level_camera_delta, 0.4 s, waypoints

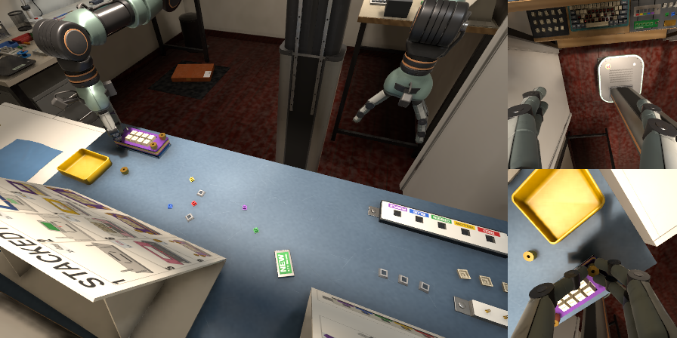R -379 424 518, 0 100 0, -54 0 84, 7, tips 0 -15 145, 12 11 147, -12 8 146. L 321 409 501, 0 100 1, -87 -1 49, 126, tips 0 75 145, 12 -74 147, -12 -74 147. Base. Camera 471, -2 75 67, 100 3 0

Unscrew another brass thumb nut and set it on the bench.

R501500502500400500493t500510496i500489495m500492497 L500500500 B500500500
